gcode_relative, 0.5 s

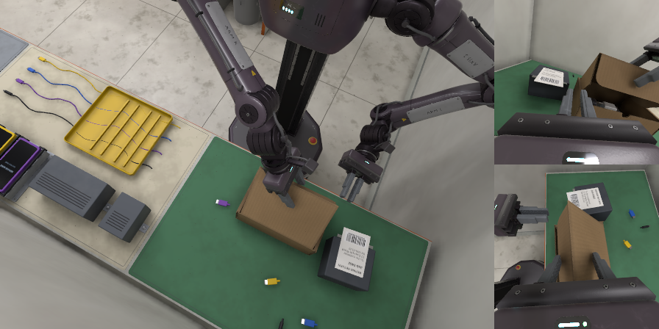R 503 184 165, 6 53 -84, 100 1 7, 60. L 421 321 107, 100 -2 -7, 0 -97 23, 14. Base. Camera 779 145 910, -35 -13 -93, -46 89 5

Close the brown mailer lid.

T1 G91 G1 X-11.6 Y-0.8 Z-20.6 A-0.1 B-9.6 C0.6 S60.1
T2 G91 G1 X2.2 Y49.6 Z-4.5 A-31.0 B4.0 C-3.8 S14.4
